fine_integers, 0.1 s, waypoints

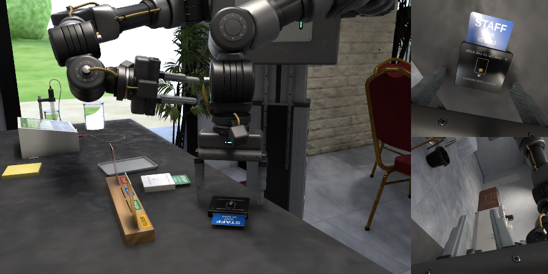R 478 -117 1000, -52 84 -14, 2 17 98, 32. L 585 -6 823, 0 0 -100, 15 -99 0, 98. Camera 1189 141 1085, -92 -30 -24, -30 95 -1
47804,-11711,100004,4605,-20461,-17253,3200,58549,-644,82269,31297,2435,63,9839

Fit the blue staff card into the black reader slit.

47773,-11646,100064,4625,-20512,-17144,3200,58600,-545,87133,31298,2426,60,9839
